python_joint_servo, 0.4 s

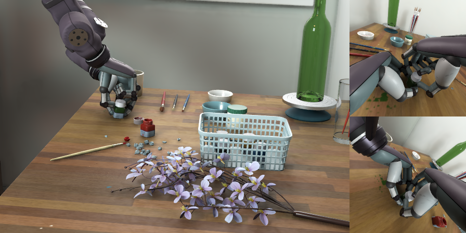R joints -3 40 -5 110 -6 -8 -22, 647 -192 28, 8 3 -100, 93 36 8, 9, tips 16 25 122, 15 64 123, 7 35 79, -9 32 70, -23 32 62. L joints 9 74 39 82 38 -8 -42, 657 -188 16, -7 -77 -63, -100 9 0, 14, tips 19 -15 139, 15 -50 142, 7 -37 66, -9 -36 58, -23 -36 52. Torso joints 475. Camera 451 -1665 473, 22 93 -30, 97 -22 4
right.servo_j([-0.058, 0.699, -0.087, 1.914, -0.098, -0.143, -0.377])
right.gripper.move(0.009)
right.move_thumb(0.016, 0.025, 0.122)
right.move_index(0.015, 0.064, 0.123)
right.move_middle(0.007, 0.035, 0.079)
right.move_ring(-0.009, 0.032, 0.070)
right.move_little(-0.023, 0.032, 0.062)
left.servo_j([0.164, 1.289, 0.689, 1.434, 0.667, -0.148, -0.732])
left.gripper.move(0.014)
left.move_thumb(0.019, -0.015, 0.139)
left.move_index(0.015, -0.050, 0.142)
left.move_middle(0.007, -0.037, 0.066)
left.move_ring(-0.009, -0.036, 0.058)
left.move_little(-0.023, -0.036, 0.052)
torso.move(0.475)

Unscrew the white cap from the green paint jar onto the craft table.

right.servo_j([0.067, 0.692, 0.039, 1.904, -0.203, -0.093, -0.401])
right.gripper.move(0.000)
right.move_thumb(0.016, 0.029, 0.120)
right.move_index(0.017, 0.056, 0.121)
right.move_middle(0.007, 0.035, 0.074)
right.move_ring(-0.009, 0.033, 0.064)
right.move_little(-0.023, 0.033, 0.058)
left.servo_j([0.169, 1.292, 0.694, 1.438, 0.662, -0.156, -0.735])
left.gripper.move(0.000)
left.move_thumb(0.018, -0.046, 0.131)
left.move_index(0.020, -0.019, 0.125)
left.move_middle(0.007, -0.037, 0.067)
